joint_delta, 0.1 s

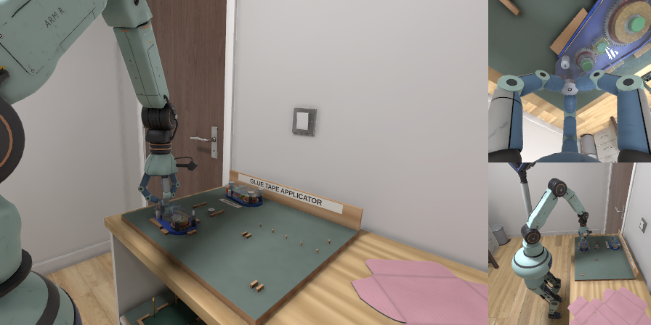R joints -31 32 112 -6 31 -157, 379 240 60, -1 -1 -100, -97 -24 1, 18, tips 0 -16 133, 15 8 133, -14 9 133. Torso joints 303. Base. Camera 15 -418 357, 72 66 -23, 68 -73 4

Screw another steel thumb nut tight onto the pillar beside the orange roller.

R501502500504498710484t500505496i492496495m507495495 B500500500
